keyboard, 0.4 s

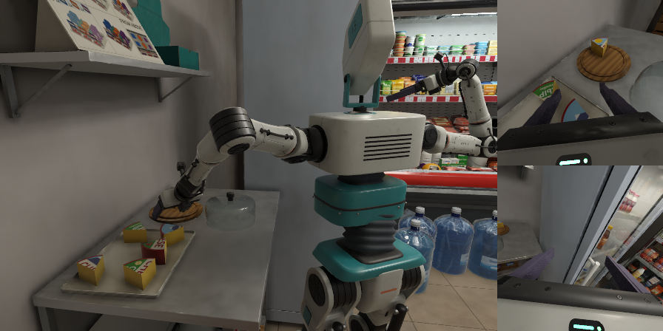R 633 31 1306, -58 36 73, 72 -19 67, 128. L -288 429 996, -47 64 60, 79 0 61, 96. Base. Camera 525, 0 25 97, 100 1 0

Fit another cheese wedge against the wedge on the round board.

L> d15 f4 s48 i1 e17 j1
